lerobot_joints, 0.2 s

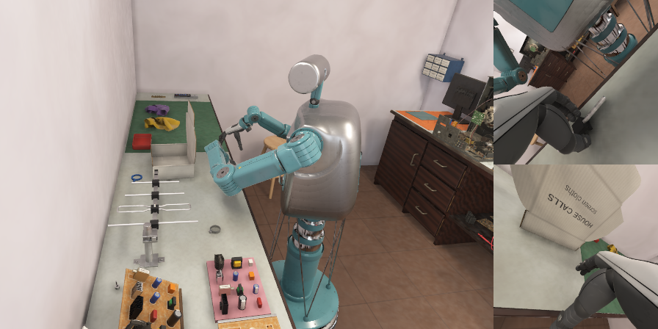R joints 25 39 -14 123 28 -88 30, 492 -282 103, 0 0 -100, 100 0 0, 96, tips 15 -12 123, 21 106 124, 4 106 125. L joints 63 9 -73 77 89 -76 -90, 408 -62 25, 13 -18 -97, 82 58 0, 38, tips 15 -21 124, 21 -73 126, 4 -73 126. Torso joints 262. Base. Camera 22 1313 886, 20 -86 -47, -96 -27 9
{"right_j1.pos": 24.8, "right_j2.pos": 39.0, "right_j3.pos": -14.4, "right_j4.pos": 122.6, "right_j5.pos": 28.4, "right_j6.pos": -87.9, "right_j7.pos": 30.1, "right_grip.pos": 100, "right_thumb_x.pos": 15.0, "right_thumb_y.pos": -12.0, "right_thumb_z.pos": 123.1, "right_index_x.pos": 21.2, "right_index_y.pos": 105.6, "right_index_z.pos": 124.3, "right_middle_x.pos": 4.0, "right_middle_y.pos": 106.3, "right_middle_z.pos": 125.3, "left_j1.pos": 63.3, "left_j2.pos": 8.6, "left_j3.pos": -72.5, "left_j4.pos": 77.4, "left_j5.pos": 88.9, "left_j6.pos": -76.2, "left_j7.pos": -90.5, "left_grip.pos": 39, "left_thumb_x.pos": 15.3, "left_thumb_y.pos": -20.5, "left_thumb_z.pos": 124.1, "left_index_x.pos": 20.9, "left_index_y.pos": -73.3, "left_index_z.pos": 125.6, "left_middle_x.pos": 4.4, "left_middle_y.pos": -73.1, "left_middle_z.pos": 125.6, "t1.pos": 261.8, "forward.pos": 0.0, "left.pos": 0.0, "turn_left.pos": 0.0}

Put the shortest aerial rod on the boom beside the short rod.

{"right_j1.pos": 24.8, "right_j2.pos": 39.0, "right_j3.pos": -14.4, "right_j4.pos": 122.6, "right_j5.pos": 28.4, "right_j6.pos": -87.9, "right_j7.pos": 30.1, "right_grip.pos": 100, "right_thumb_x.pos": 15.0, "right_thumb_y.pos": -12.0, "right_thumb_z.pos": 123.1, "right_index_x.pos": 21.2, "right_index_y.pos": 105.6, "right_index_z.pos": 124.3, "right_middle_x.pos": 4.0, "right_middle_y.pos": 106.3, "right_middle_z.pos": 125.3, "left_j1.pos": 63.3, "left_j2.pos": 8.6, "left_j3.pos": -72.5, "left_j4.pos": 77.4, "left_j5.pos": 88.9, "left_j6.pos": -76.2, "left_j7.pos": -90.4, "left_grip.pos": 35, "left_thumb_x.pos": 15.3, "left_thumb_y.pos": -23.5, "left_thumb_z.pos": 124.1, "left_index_x.pos": 20.9, "left_index_y.pos": -69.3, "left_index_z.pos": 125.6, "left_middle_x.pos": 4.4, "left_middle_y.pos": -70.1, "left_middle_z.pos": 125.6, "t1.pos": 261.8, "forward.pos": 0.1, "left.pos": 0.0, "turn_left.pos": 0.0}
